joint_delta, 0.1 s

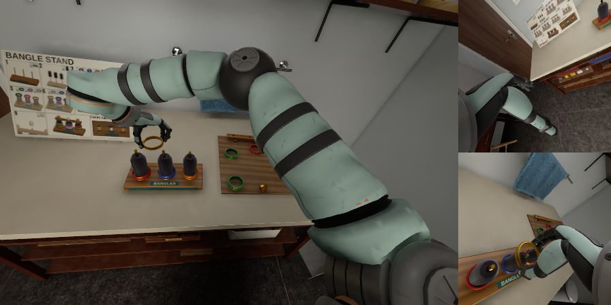R joints 121 36 -108 71 -128 120 -84, 620 -151 174, 5 -1 -100, 13 -99 1, 52, tips 13 7 104, 18 71 105, 3 72 105. L joints -24 84 79 131 134 -112 69, 337 401 305, 0 0 -100, -100 0 0, 81, tips 13 10 103, 18 -89 104, 3 -90 105. Torso joints 162. Base. Head -37 31. Camera 188 -52 522, 55 -51 -66, -58 -80 14

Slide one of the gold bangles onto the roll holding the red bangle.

R482427501396505481468485t502521497i499483498m500497499 L500500501501501500501500 B500500500 E500500
